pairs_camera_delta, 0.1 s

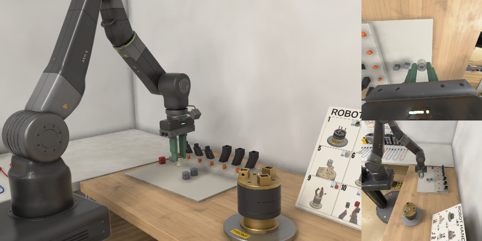R -6 112 1274, 4 98 19, -70 17 -69, 25. Base. Camera 466, -4 -98 -19

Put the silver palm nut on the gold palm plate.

position x=+21 y=-38 z=-43 rotation rx=-0.2 ry=-4.8 rz=-0.9 grip=-25 | base forward=+0 left=+0 turn_left=+0.0
